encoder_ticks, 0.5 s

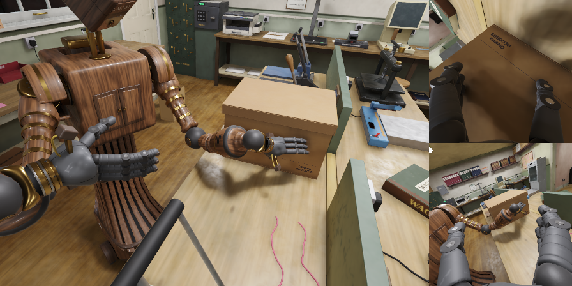R joints 61 20 70 112 -102 57, 624 -178 1214, -11 99 -3, 97 10 -24, 126, tips 0 -75 145, 23 74 147, 0 74 147, -23 74 147. L joints 41 1 79 -57 -97 17, 680 436 923, 16 84 -52, -73 -26 -64, 126, tips 0 77 145, 23 -74 147, 0 -73 147, -23 -75 146. Torso joints 635. Camera 1058 -345 1506, -59 58 -56, 68 73 3
2747,2276,2849,3320,883,2700,126,0,-75,145,23,74,147,0,74,147,-23,74,147,2520,2055,2945,1400,945,2241,126,0,77,145,23,-74,147,0,-73,147,-23,-75,146,635

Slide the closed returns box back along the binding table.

2747,2275,2850,3319,883,2701,126,0,-75,145,23,74,147,0,73,147,-23,74,147,2513,2074,2956,1416,941,2238,126,0,74,145,23,-73,146,0,-74,147,-23,-68,149,635
